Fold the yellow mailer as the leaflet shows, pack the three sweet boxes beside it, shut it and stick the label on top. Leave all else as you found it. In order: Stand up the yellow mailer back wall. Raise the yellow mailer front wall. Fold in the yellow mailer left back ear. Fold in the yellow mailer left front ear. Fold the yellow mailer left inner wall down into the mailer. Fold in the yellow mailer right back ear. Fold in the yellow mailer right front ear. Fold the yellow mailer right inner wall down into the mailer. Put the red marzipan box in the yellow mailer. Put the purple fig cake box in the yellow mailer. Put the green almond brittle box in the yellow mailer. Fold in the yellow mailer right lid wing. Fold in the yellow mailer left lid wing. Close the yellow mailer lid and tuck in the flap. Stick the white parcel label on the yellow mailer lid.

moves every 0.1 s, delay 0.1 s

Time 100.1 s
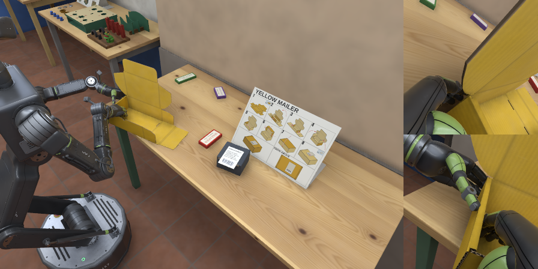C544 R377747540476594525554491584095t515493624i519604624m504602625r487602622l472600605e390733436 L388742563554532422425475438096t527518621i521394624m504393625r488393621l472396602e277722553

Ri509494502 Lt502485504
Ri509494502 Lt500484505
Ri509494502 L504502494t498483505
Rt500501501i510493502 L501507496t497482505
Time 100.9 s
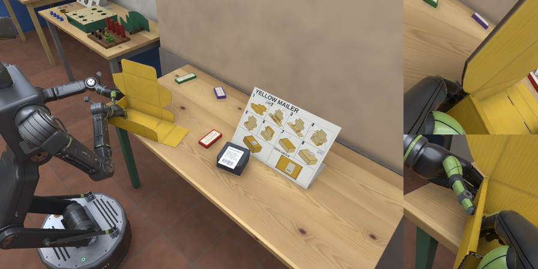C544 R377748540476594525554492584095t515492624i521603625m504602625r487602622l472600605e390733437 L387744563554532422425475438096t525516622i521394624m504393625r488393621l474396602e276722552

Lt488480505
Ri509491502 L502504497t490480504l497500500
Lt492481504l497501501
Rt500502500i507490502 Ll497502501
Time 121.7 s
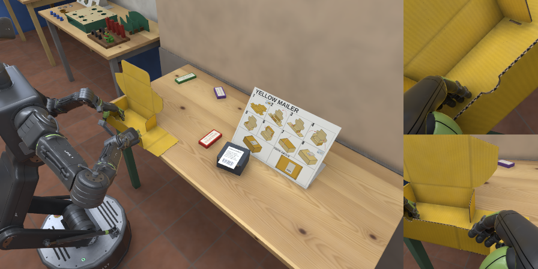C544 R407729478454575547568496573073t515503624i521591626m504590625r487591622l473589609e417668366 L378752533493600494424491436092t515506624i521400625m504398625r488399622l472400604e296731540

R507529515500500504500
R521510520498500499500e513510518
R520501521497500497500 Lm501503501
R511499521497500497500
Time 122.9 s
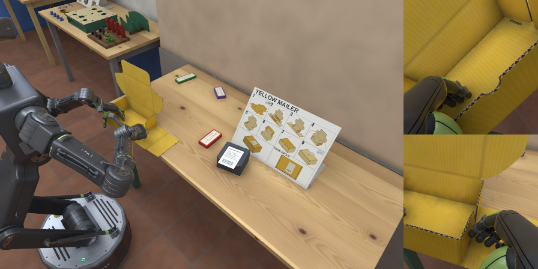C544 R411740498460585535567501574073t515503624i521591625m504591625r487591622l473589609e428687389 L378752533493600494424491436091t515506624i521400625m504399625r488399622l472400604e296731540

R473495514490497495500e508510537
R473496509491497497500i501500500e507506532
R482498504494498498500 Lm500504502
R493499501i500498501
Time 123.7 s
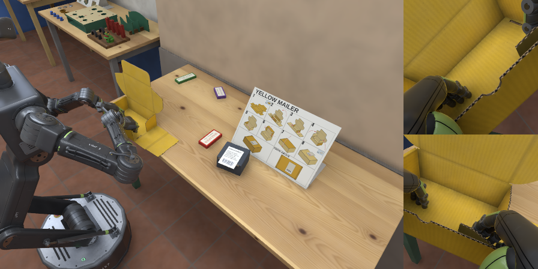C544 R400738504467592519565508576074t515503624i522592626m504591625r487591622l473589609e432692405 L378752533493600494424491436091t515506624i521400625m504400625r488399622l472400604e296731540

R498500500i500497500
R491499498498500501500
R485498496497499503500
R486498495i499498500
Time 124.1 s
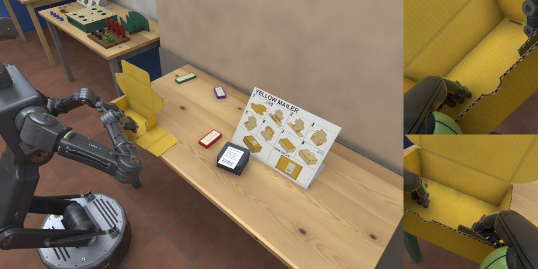C544 R398738503466592518565509576073t515503624i522591625m504591625r487591622l473590609e432693406 L378752533493600494423491436091t515506624i521400625m504400625r488399622l472400604e296731540

R489499495499498502500
R493500497499499501500 Lm500502502
R499498501
R511490506502501498500i501495500 Lm500501502
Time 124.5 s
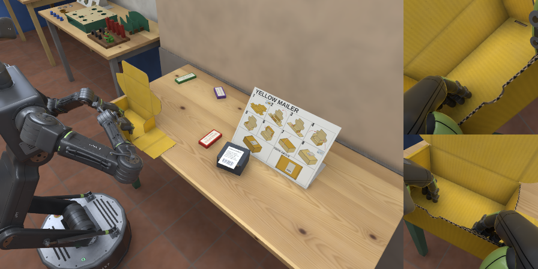C544 R394738501464592516563512576074t515503624i520593625m504591625r487591622l473590609e432693406 L378752533493600494423491436090t515506624i521400625m504402625r488399622l472400604e296731540

R519484510503501497500i501495500 Lm500500502
R514489507502501498500e498503498 Lt500500501
R505496503i500499501e491517497 Lm500500502
Re488523497 Lm500499502
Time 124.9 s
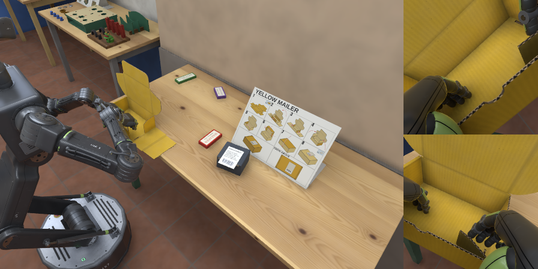C544 R399733504466592519565508576072t515503624i521588625m504591625r487591622l473590609e432692405 L378752533493600494423491437091t515507624i521400625m504402625r488399622l472400604e296731540

Re487524498
Ri500499500e486524499
Ri500501500e484525500 Lm499499502
Re483525501 Lt500499500
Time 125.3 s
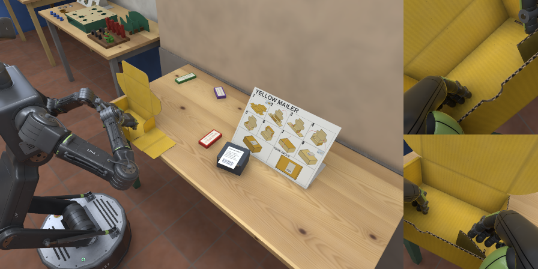C544 R399733504466592519565508576072t515503624i521589626m504591625r487591622l473590609e426702405 L378752533493600494423491437091t515507625i521400625m504401625r488399622l472400604e295731540

R502491502t500489500i500513500m500511500r500512500l499512495e489516504 Lt500498500m499498502
R508474503t500485499i500518497m500515500r500513500e503499509
R516467498502500499500
R524473488506501500500i500504499r500506500l500506497 Lt500501500
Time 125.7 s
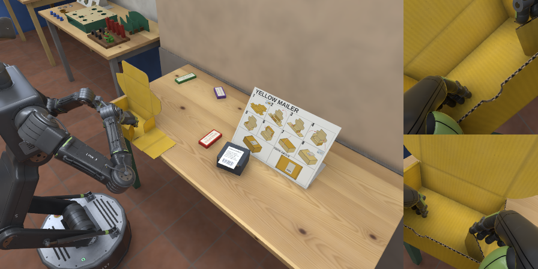C544 R401728504466592519565508576093t515493624i521602625m504600625r487601622l472598605e423708406 L378752533493600494423491437090t515505625i521400625m504401626r488399622l472400604e296731540

R529484479511502501500m500502500 Lm500497501
R530497472514503500500
R530504468516503500500 Lm500496501
R530506467517503500500
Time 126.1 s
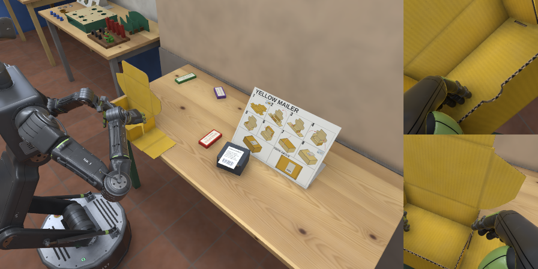C544 R413720496468588534567497574096t515488623i521606624m504606625r487607622l472604603e422699387 L378752533493600494423491437091t515507624i521400625m504401625r488399622l472400604e296731540

R527506472515503500500
R522505479512502500500
R518505484510502500500 Lm500497501
R518506486510502500500
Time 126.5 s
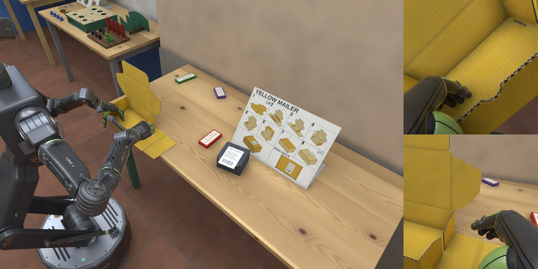C544 R425723483470579554570480568096t515488623i521606624m504606625r487607622l472604603e415678366 L378752533493600494423491436091t515506625i521400625m504400625r488399622l472400604e296731540

R521511485512502501500
R525518483514502501500
R529524484515503500500
R530527488515503500500
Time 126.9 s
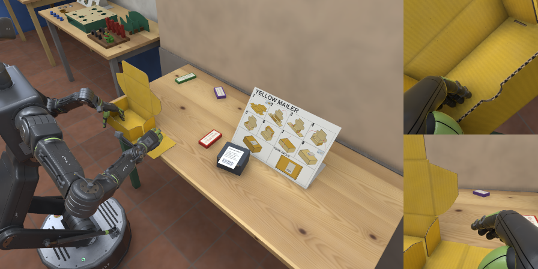C544 R435727476471567568572469561096t515488623i521606624m504606625r487607622l472604603e412675362 L378752533493600494423491436091t515506625i521400625m504400625r488399622l472400604e296731540

R528530491516503500500
R526532493516504500500 Lm500497502
R522535498511503501500
R517536504505501501500 Lt501500499m500496502
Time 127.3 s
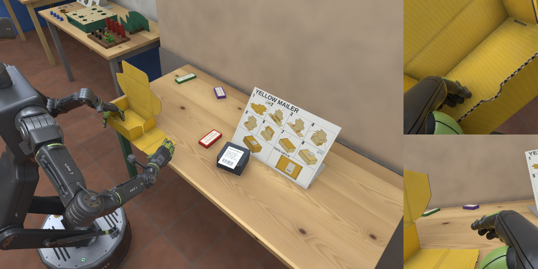C544 R447739471475549584575455548096t515488623i521606624m504606625r487607622l472604603e407692365 L378752533493600494423491436091t515506625i521400625m504400625r488399622l472400604e296731540

R510525505
Lt500501500
Lt500501500
R500500501
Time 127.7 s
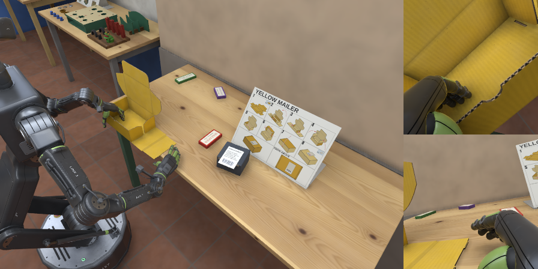C544 R452750472475544586576453546096t515488623i521606624m504606625r487607622l472604603e407701371 L378752533493600494423491436091t515506624i521400625m504401625r488399622l472400604e296731540

R500500502
R499500508 L497510501
R497499517500501500500 L497511500
R496500521500502500500
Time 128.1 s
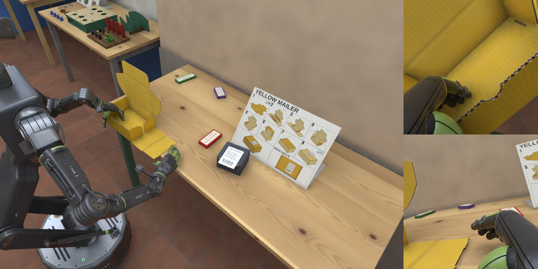C544 R451750473476544586576453546096t515488623i521606624m504606625r487607622l472604603e407702372 L378752533493600494423491436091t515507624i521400625m504400625r488399622l472400604e296731540

R496499521500502499500
R496493515
R498484508
R499480503t501500500 Lm500496501
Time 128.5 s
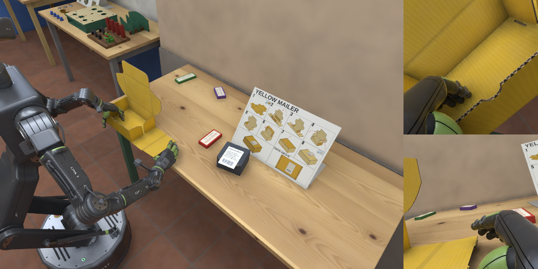C544 R450748481478544587576452544096t514488623i521606624m504606625r487607622l472604603e406706374 L378752533493600494423491436092t515507624i521400625m504400625r488399622l472400604e295731540

R500480503499500501500
R510487515495500503500
R522495529490500504500 Lm500496502
R527499532488500504500
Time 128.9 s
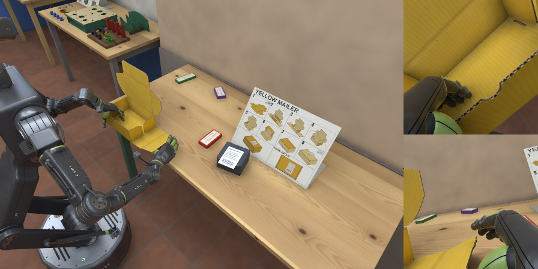C544 R451741484477547585577455545096t515487623i521606624m504606625r487607622l472604603e410701373 L377752533493600494423491436092t515507624i521400625m504399625r488399622l472400604e295731540

R526499529489500504500
R522498526490499504500t501501500
R511492522494498505500
R502486519498497506500
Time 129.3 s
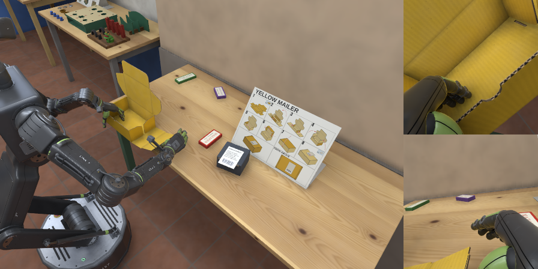C544 R461741496472558576579468553096t515487623i521606624m504606625r487607622l472604603e424693385 L378752533493600494423491436091t515507624i521400625m504400625r488399622l472400604e295731540

R497485518499496506500t502501501 L496511500
R496485519499496506500
R494488518500495508500
R493491517501495510500
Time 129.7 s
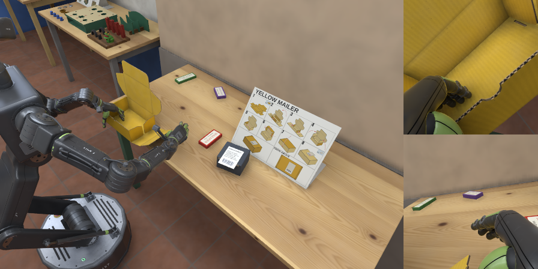C544 R460735504462557573578477558096t515487623i521606624m504606625r487607622l472604603e430685392 L377752533493600494423491436092t515507624i521400625m504400625r488399622l472400604e295731540

R492492517501496511500t501501500
R492493517500496512500
R493497514498496513500t501502500
R494501511496497513500
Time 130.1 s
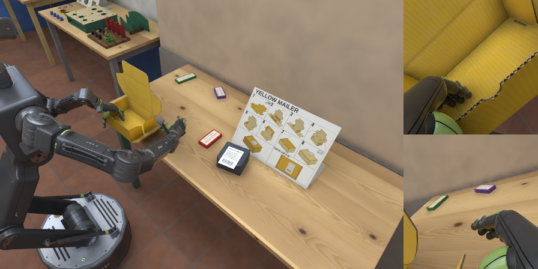C544 R456731511446547570576491565096t515487623i521606624m504606625r487607622l472604603e435679401 L377752533493600494423491436092t515507624i521400625m504400625r488399622l472400604e295731540

R495503509495497513500
R495504508494498513500t502503500
R494503508494498512500
R493503508494497512500t502503500
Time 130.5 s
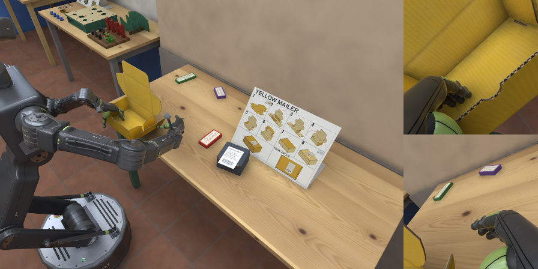C544 R454732514435541564573509568096t515489623i521606624m504606625r487607622l472604603e437676407 L377752533493600494423491436092t515507624i521400625m504400625r488399622l472400604e295731540

R492503508495495512500 Lm499495501
R490503508497494512500t502501501
R489503507497493512500
R488503506497493511500
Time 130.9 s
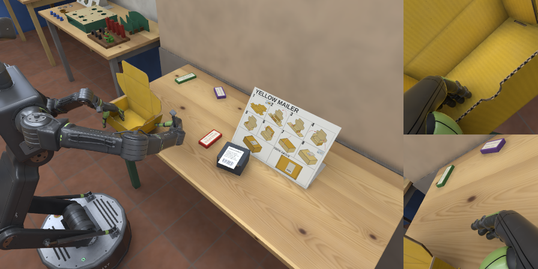C544 R450733516424532557565526572096t516492623i521606624m504606625r487607622l472604603e439674415 L377752533493600494423491436092t515507624i521400625m504400625r488399622l472400604e295731540

R488502506498493511500t501500500
R489502505498494510500
R493501504498497506500
R497500502499499502500
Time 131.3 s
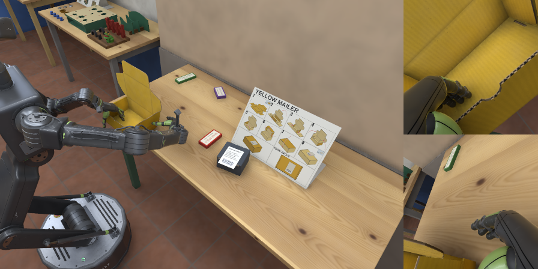C544 R445734518414520547551539577096t516492623i521606624m504606625r487607622l472604603e438676423 L377752533493600494423491436092t515507624i521400625m504400625r488399622l472400604e295731540

hold
hold
R493500507500495502500
R487500513501490505500
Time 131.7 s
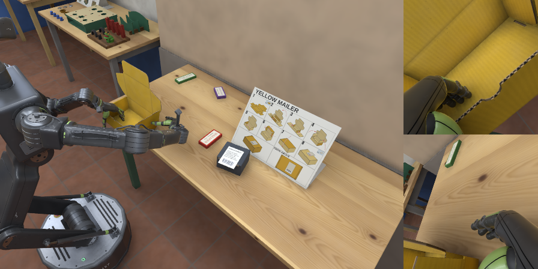C544 R444734518413519546549540577096t516492623i521606624m504606625r487607622l472604603e438676424 L377752533493600494423491436092t515507624i521400625m504400625r488399622l472400604e295731540

R485500516501488506500t500501500
R485499515501487505500
R482497511502486504500
R480496506503487502500t499502501
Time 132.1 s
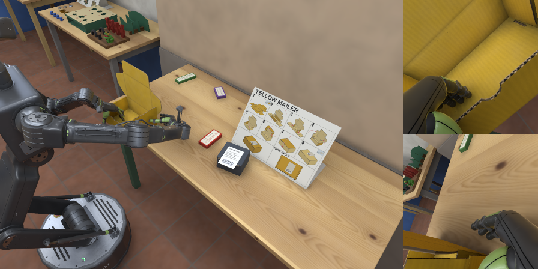C544 R437734523404511527529542586096t517492623i521606624m504606625r487607622l472604603e435682440 L377752533493600494423491436092t515507624i521400625m504400625r488399622l472400604e295731540

R483496497504496497500
R486496489505505493500
R489494485505508492500t499500500
R491495488503508493500
